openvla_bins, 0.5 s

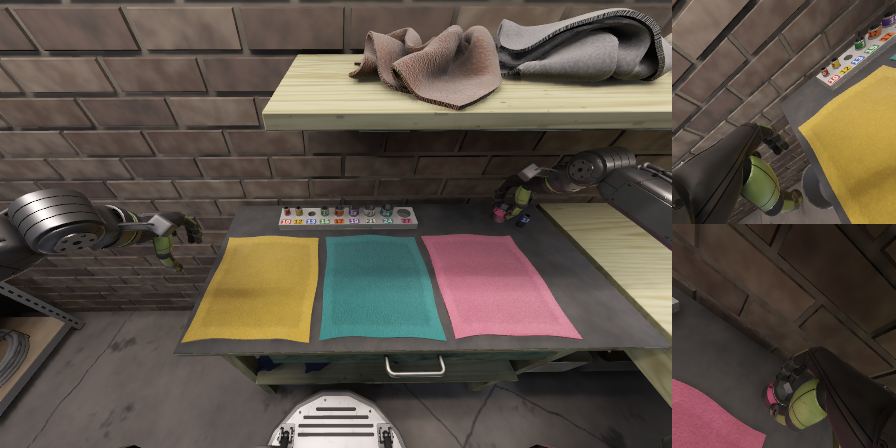R 466 -42 623, -1 71 71, 1 -71 71, 31, tips 15 23 124, 24 69 125, 5 69 126, -10 42 56, -22 42 51. L -329 61 492, -1 71 71, 0 71 -71, 60, tips 15 -9 124, 24 -84 125, 6 -84 125, -10 -40 66, -22 -39 60. Base. Head 0 45. Camera 1279, 0 -71 -71

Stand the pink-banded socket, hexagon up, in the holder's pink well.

77 124 131 128 128 128 43 128 128 128 128 128 128 128 128 128 128 128 128 128 128 128 128 128 128 128 128 128 159 128 128 128 128 128 128 128 128 128 128 128 128 128 128 128 128 128 128 128 128
